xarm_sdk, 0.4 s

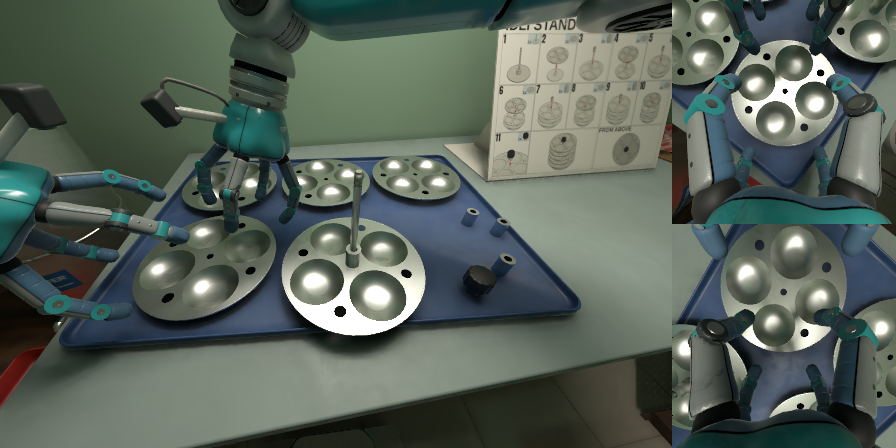R 414 85 70, -20 29 -94, 96 -14 -25, 84, tips 0 -49 124, 49 0 123, 0 49 123, -49 0 123. L 344 186 78, 34 -47 -81, -24 -88 41, 114, tips 0 64 123, 63 0 123, 0 -64 123, -64 0 123. Base. Head -6 42. Camera 159 -8 257, 74 -8 -67, -10 -99 0
right.set_servo_cartesian([414.0, 85.1, 69.7, -164.9, -14.4, 77.9])
right.set_gripper_position(569)
right.move_thumb(0.0, -48.5, 123.6)
right.move_index(49.0, 0.0, 123.0)
right.move_middle(0.0, 49.2, 123.4)
right.move_ring(-49.0, 0.0, 123.2)
left.set_servo_cartesian([343.6, 186.1, 77.7, 153.3, -24.6, -3.5])
left.set_gripper_position(769)
left.move_thumb(0.0, 63.6, 123.4)
left.move_index(63.5, 0.0, 123.1)
left.move_middle(0.0, -63.9, 123.1)
left.move_ring(-63.7, 0.0, 123.3)
base.move(0.0, 0.0, 0.0)
head.move(-6.0, 42.1)

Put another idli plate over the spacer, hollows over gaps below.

right.set_servo_cartesian([413.4, 90.0, 67.0, -165.2, -14.4, 78.3])
right.set_gripper_position(570)
right.move_thumb(0.0, -48.1, 123.3)
right.move_index(49.1, 0.0, 122.9)
right.move_middle(0.0, 49.6, 123.4)
right.move_ring(-49.4, 0.0, 123.2)
left.set_servo_cartesian([342.3, 187.2, 77.6, 152.7, -24.8, -3.7])
left.set_gripper_position(770)
left.move_thumb(0.0, 64.1, 123.1)
left.move_index(63.0, 0.0, 123.0)
left.move_middle(0.0, -64.3, 123.1)
